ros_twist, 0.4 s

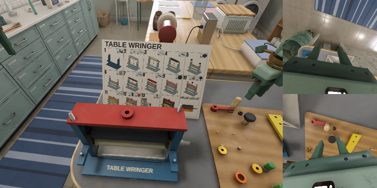R 572 -357 145, -1 1 -100, 43 -90 -1, 42. L 496 463 287, 0 1 -100, 100 5 0, 54. Base. Head 7 45. Camera 179 9 498, 70 8 -71, 12 -99 0

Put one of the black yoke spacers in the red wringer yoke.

right_twist: {linear: {x: 0.026, y: -0.054, z: -0.176}, angular: {x: -0.01, y: 0.00, z: 0.17}}
right_gripper: {position: 0.042}
left_twist: {linear: {x: 0.000, y: -0.001, z: 0.000}, angular: {x: 0.00, y: 0.00, z: 0.00}}
left_gripper: {position: 0.054}
cmd_vel: {linear: {x: 0.000, y: 0.000}, angular: {z: 0.000}}
head: {pan: 0.00, tilt: 0.00}
